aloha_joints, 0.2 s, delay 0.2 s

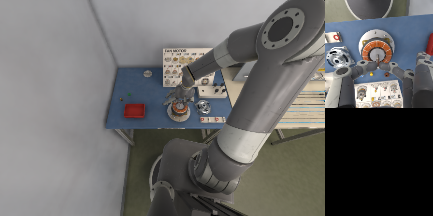R joints 12 27 33 128 -33 34 -64, 453 142 144, 0 5 -100, -9 99 5, 1, tips 0 -15 157, 30 108 171, 0 9 160, -30 95 176. Torso joints 873. Base. Camera 3 170 873, 46 10 -88, 21 -98 0
[0.207, 0.478, 0.582, 2.238, -0.583, 0.596, -1.111, 0.01, 0.000, -0.015, 0.157, 0.030, 0.108, 0.171, 0.000, 0.009, 0.160, -0.030, 0.095, 0.176, 0.873, 0.000, 0.000, 0.000]

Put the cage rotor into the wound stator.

[0.206, 0.479, 0.580, 2.239, -0.584, 0.594, -1.109, 0.04, 0.000, -0.018, 0.158, 0.030, 0.108, 0.170, 0.000, 0.013, 0.160, -0.030, 0.095, 0.176, 0.873, 0.000, 0.000, 0.000]
